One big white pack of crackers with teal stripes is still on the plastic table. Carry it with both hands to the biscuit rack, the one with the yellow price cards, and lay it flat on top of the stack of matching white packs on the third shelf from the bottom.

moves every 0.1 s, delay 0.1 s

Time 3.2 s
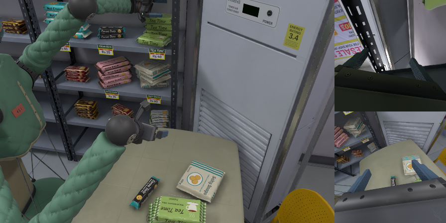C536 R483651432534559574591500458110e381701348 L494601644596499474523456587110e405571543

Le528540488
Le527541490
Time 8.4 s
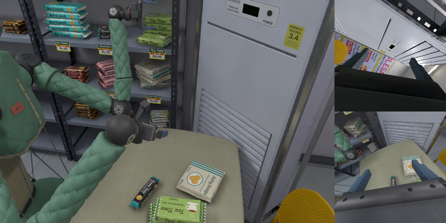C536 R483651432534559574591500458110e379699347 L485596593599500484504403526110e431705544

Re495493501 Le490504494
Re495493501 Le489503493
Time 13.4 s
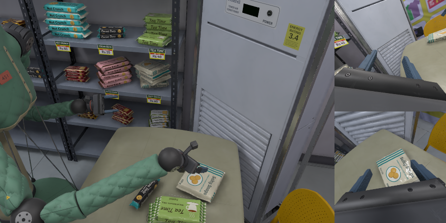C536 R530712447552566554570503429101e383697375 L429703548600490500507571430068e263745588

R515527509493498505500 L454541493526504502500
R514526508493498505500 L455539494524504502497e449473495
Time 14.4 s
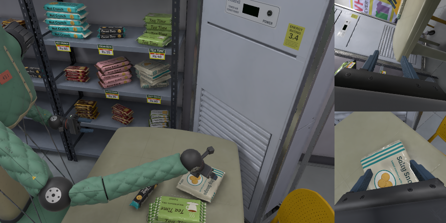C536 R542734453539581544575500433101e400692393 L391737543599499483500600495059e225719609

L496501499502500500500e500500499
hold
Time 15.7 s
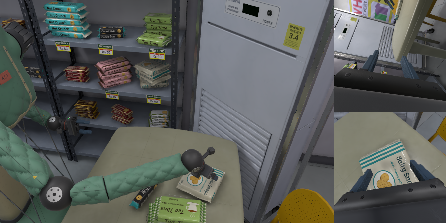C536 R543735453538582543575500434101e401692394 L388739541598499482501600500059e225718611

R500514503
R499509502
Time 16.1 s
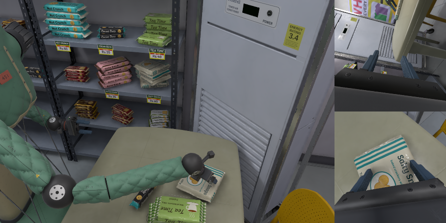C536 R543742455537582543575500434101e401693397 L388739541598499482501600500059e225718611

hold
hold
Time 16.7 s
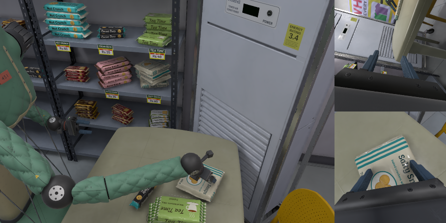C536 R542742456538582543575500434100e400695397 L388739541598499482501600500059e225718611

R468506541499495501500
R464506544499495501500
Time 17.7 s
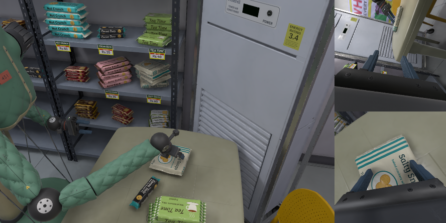C536 R504742493530581550586500449100e385708393 L388739542598499482501600500059e225718611

R444506521499494501500
R444506517499494501500e477513491
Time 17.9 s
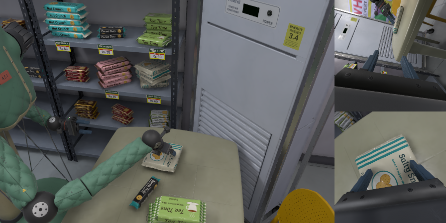C536 R496742497528582550587500451100e381710390 L388739541598499482501600500059e225718611

R443506515499494501500
R441506513499494501500
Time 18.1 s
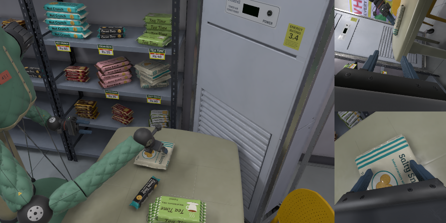C536 R483742501526582552589500455100e377712388 L388739541598499482501600500059e225718611

R441506511499493501500
R442506510499493501500
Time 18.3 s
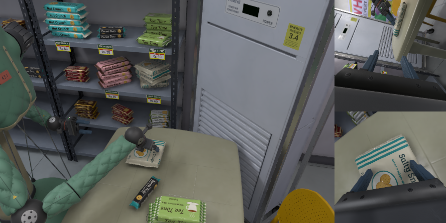C536 R474742503525582552591500458100e372714385 L388739542598499482501600500059e225718611

R442506509499494501500
R440506509499494501500
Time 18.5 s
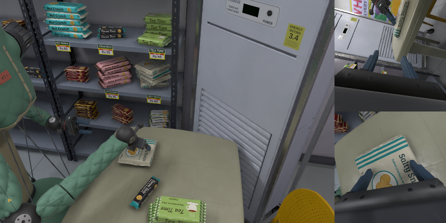C536 R460742506522582553593500463100e367715382 L388739541598499482501600500059e225718611

R441506510499494501500
R442505511499494501500
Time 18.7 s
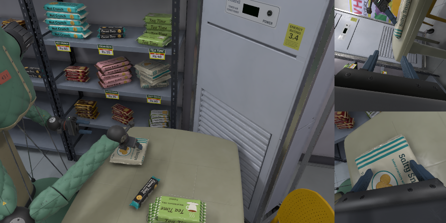C536 R448742507520582554594500466100e362716379 L388739541598499482501600500059e225718611

R445505511499494501500
R451505510499495500500
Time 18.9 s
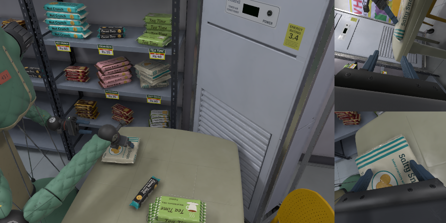C536 R440742509518582555595500469100e358718377 L388739541598499482501600500059e225718611

R462505509499496500500
R474505507499497500500
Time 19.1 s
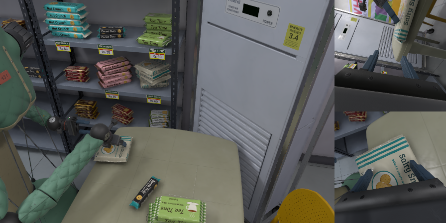C536 R427742511516582556596500473100e354719375 L388739541598499482501600500059e225718611

R485505504
hold
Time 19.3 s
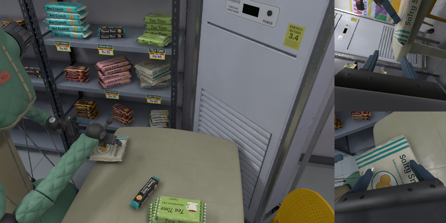C536 R422742513515582556597500475100e353719375 L388739541598499482501600500059e225718611

hold
R493505502
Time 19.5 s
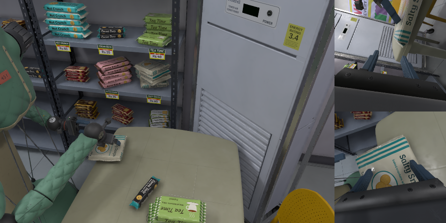C536 R421742513515582556597500475100e352719375 L388739541598499482501600500059e225718611

R490505502
R491505502
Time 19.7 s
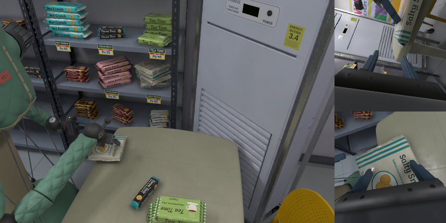C536 R420742513515582556597500475100e352719375 L388739541598499482501600500059e225718611

hold
hold
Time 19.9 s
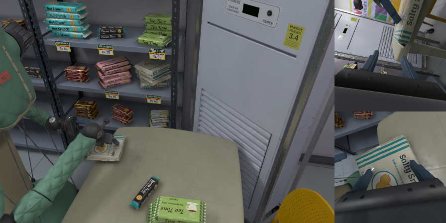C536 R419742513515582556597500475100e351720375 L388739541598499482501600500059e225718611

R496493502502502502500
R495481502506506503495
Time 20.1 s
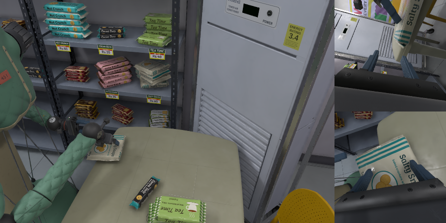C536 R419742513514582556597500475101e351720375 L388739541598499482501600500059e225718611

R491476500513512504500
R486481496519517505492
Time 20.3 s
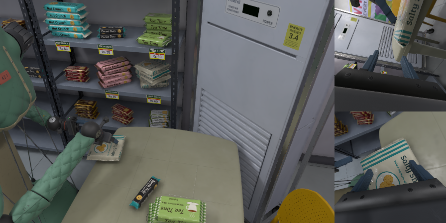C536 R418739514515580559596503471098e350720374 L388739541598499482501600500059e225718611

R481487494522519506500e437515490
R480491493523520506495e430516493
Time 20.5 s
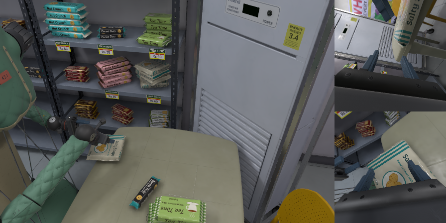C536 R415734513521570569590514458090e341722372 L388739542598499482501600500059e225718611

R480494493522520506500e428514497
R481495492522521506495e426513501
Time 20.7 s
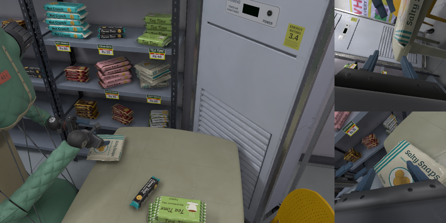C536 R410733511529559576582525449085e326726371 L388739541598499482501600500059e225718611

R481495492522521506500
R481494492521520506495
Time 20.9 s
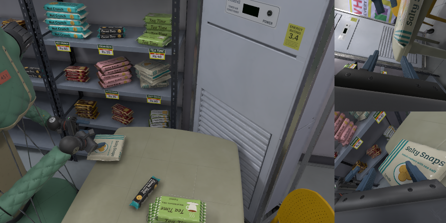C536 R407732510536551578575535444080e311728371 L388739541598499482501600500059e225718611

R481494491522520506500
R482494491521519505495
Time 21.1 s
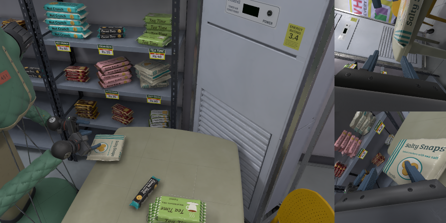C536 R403731508545540580564547440075e295731374 L388739541598499482501600500059e225718610

R481495491522520505500
R481495490522521506495
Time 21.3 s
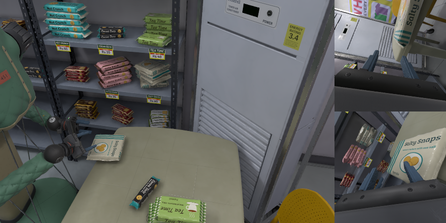C536 R400730506554530578554559440070e279732379 L388739541598499482501600500059e225718610

R481495489522521506500
R481496488523521506497
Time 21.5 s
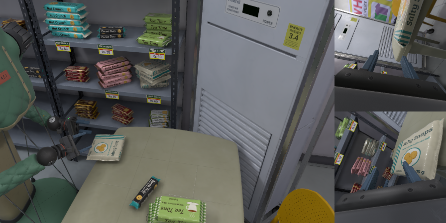C536 R395729503567518572540573444065e261733388 L388739541598499482501600500059e225718610

R484502490523521506500
R489511492522521507500
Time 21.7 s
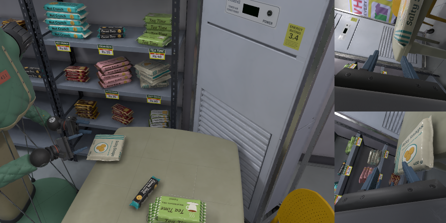C536 R391728500577510564529583453062e245731399 L388739541598499482501600500059e225718610

R495520494522521507500 L501504495
R498527495523521506497 L502508489
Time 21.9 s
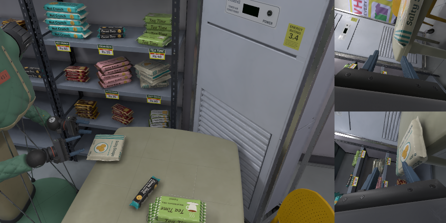C536 R389731499585505552518591463062e232729412 L388739541598499482501600500059e225718610

R500530495522520506500 L503513482
R499532495521520507500 L504516477500501501500
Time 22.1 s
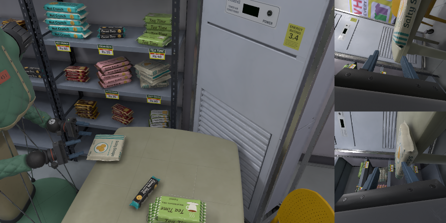C536 R388737498592500540510597477059e225728424 L388741539598499482501600500059e226720609

R500526496517516505500e485495547 L504516478
R499518498513512504500e491496534 L503512482
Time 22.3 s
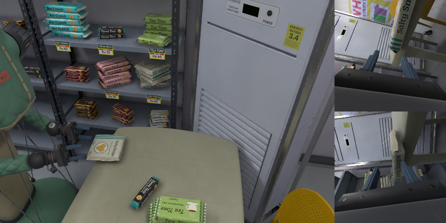C536 R388744497596500526502600491059e220726435 L389745534598500481500600500059e228722607

R500510498507507502500e496498519 L502507489
hold
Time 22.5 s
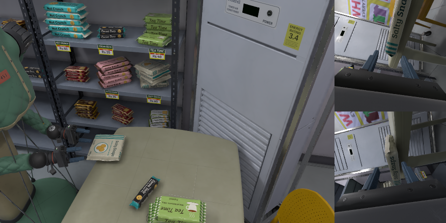C536 R388747496598500519500600499059e218726442 L389747531598500482500600500059e230724605

L500500499
hold
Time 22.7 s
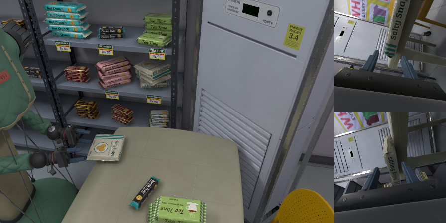C536 R388747496598500518500600499059e218725444 L389748530598500481500600500059e230724604

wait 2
L501500499
R502501498 L502500499
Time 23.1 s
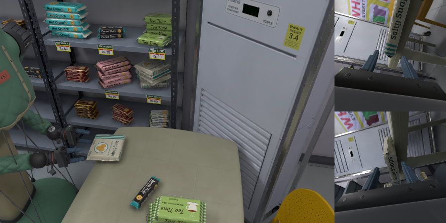C536 R388747496598500518500600499059e218725444 L389748530598500481500600500059e230724605

R503501498 L502500499
hold
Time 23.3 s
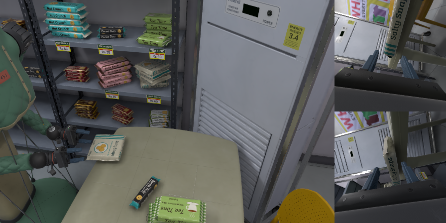C536 R388748496598500518500600499059e218726444 L389748530598500481500600500059e230724604

L501500499
hold
R501500500 L502500499
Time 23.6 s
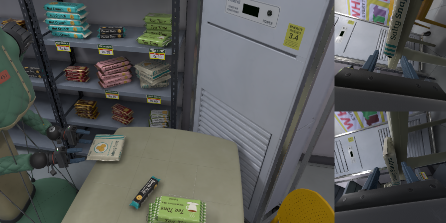C536 R388748496598500518500600499059e218726443 L390748530598500481500600500059e230725604

R506500501 L507500498
R513499501500500500497 L512499497500501500497
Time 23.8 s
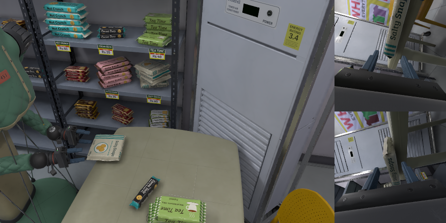C536 R388748496598500518500600499059e218726444 L390748530598500481500600500059e231725604

R517499502 L517499496
R518500503e512509512 L518500496e506509480
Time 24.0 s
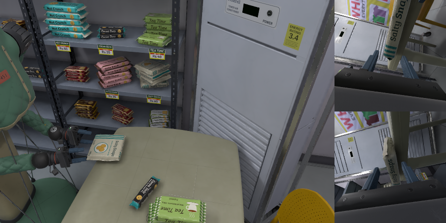C536 R390748496598500518500600499059e220727445 L392748529598500481500600500059e232726602

R511501502e509506504 L511500497e502506483
Re505504496 Le500502493
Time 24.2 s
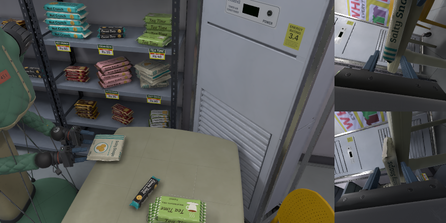C536 R395748497598500518500600499056e223729448 L396748528598500481500600500056e233728599

Re503502492 L500499499
R504499500e506504496 L505499499
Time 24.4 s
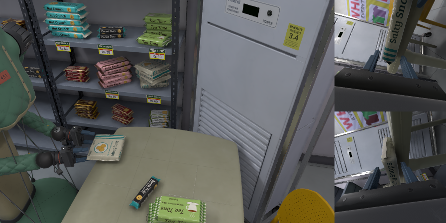C536 R395748497598500518500600499056e224730447 L397748528598500480500600500056e233729597

R512499501500500500497e510506505 L512499498500500500497
R516500503e511507512 L516500497
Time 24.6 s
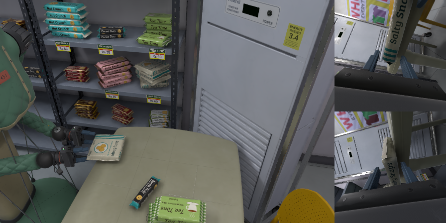C536 R396748497598500518500600499056e225731446 L397748528598500480500600500056e234729596

R516500503e510507513 L516500496
R511499502501500501497e507505510 L511500498500500500497
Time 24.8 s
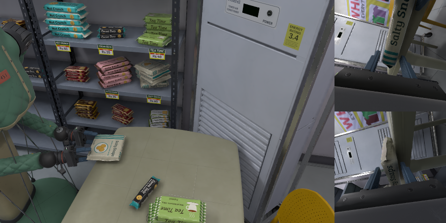C536 R400748498598500518500600499053e227732448 L401748527598500480500600500053e235731593

Re503502505 L505499499
R500499500500500500497 L500499500500500500497
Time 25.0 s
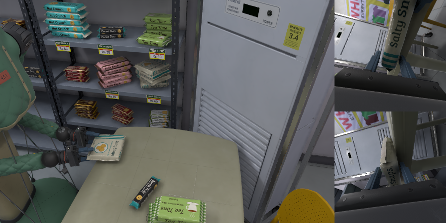C536 R402748498598500518500600500050e229734450 L403748527598500480500600500050e237732590

hold
R500500499500500500497 L500499499500500500497
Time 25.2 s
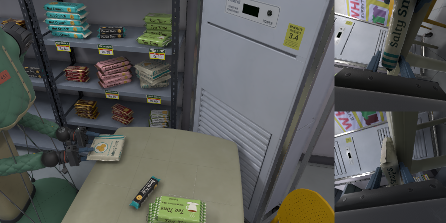C536 R402748498598500518500600500047e229734450 L403748527598500480500600500047e237732590

hold
R500500500500500500497 L500500500500500500497
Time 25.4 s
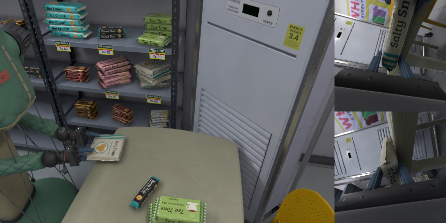C536 R402748498598500518500600500044e229734450 L403748527598500480500600500044e237732590

R500499500
R500499500500500500497 L500499500500500500497
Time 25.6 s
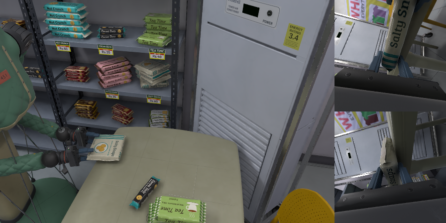C536 R402748498598500518500600500041e229734449 L403748527598500480500600500041e237732590

hold
R500498500500500500497 L500500499500500501497
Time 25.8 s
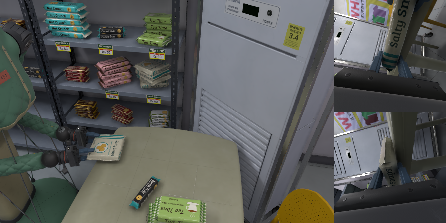C536 R402748498598500518500600500039e229734450 L403748527598500480500600500038e237732590

hold
R500498500500500500497 L500500499500500500497
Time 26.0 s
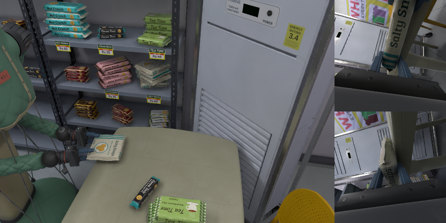C536 R402748498598501518499600499037e229734450 L403748527598500480500600500037e236732589

hold
R500499500500500500497 L500500500500500500497
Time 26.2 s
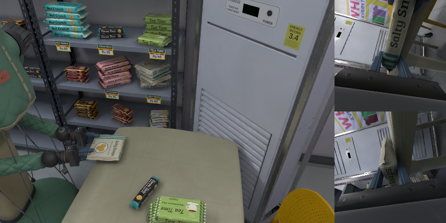C536 R402748498598501518499600499037e229734451 L403748527598500481500600499037e236732589

hold
R500499500501500500497
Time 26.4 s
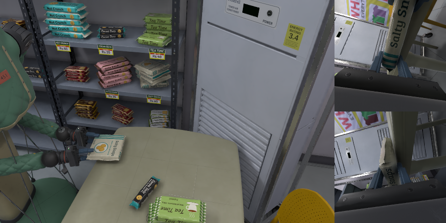C536 R402748498598501518500600499037e229733451 L403748527598500480500600499037e237732590

Le502500503
Le505501511
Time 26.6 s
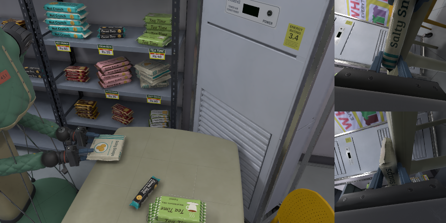C536 R402748498598501518500600499037e229734450 L403748527598500480500600499037e237732590

L500500499500500500497e509502518
Le511502521
